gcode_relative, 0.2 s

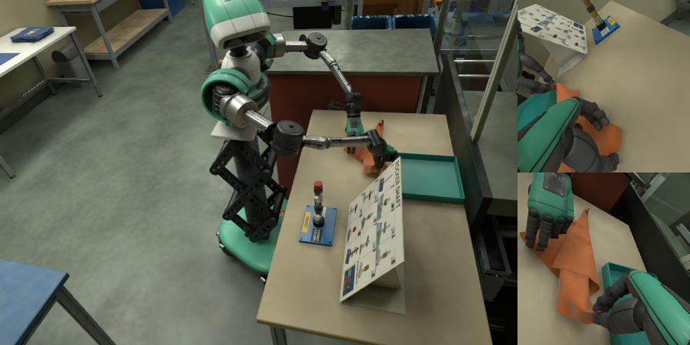R 583 -113 919, -1 -1 -100, 49 87 -1, 0, tips 15 36 126, 23 49 125, 8 49 126, -10 43 56, -22 42 51. L 457 62 865, 0 0 -100, -17 99 0, 44, tips 15 -17 124, 23 -76 125, 6 -76 125, -10 -41 66, -21 -39 60. Base. Camera 501 -1286 1922, -26 70 -66, 96 25 -12

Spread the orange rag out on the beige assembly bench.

T2 G91 G1 X0.1 Y0.0 Z-0.5 A0.0 B0.0 C0.0 S44.4
T2 M100 (index) -0.5 1.1 -0.1
T2 M100 (middle) 1.0 -0.5 0.3
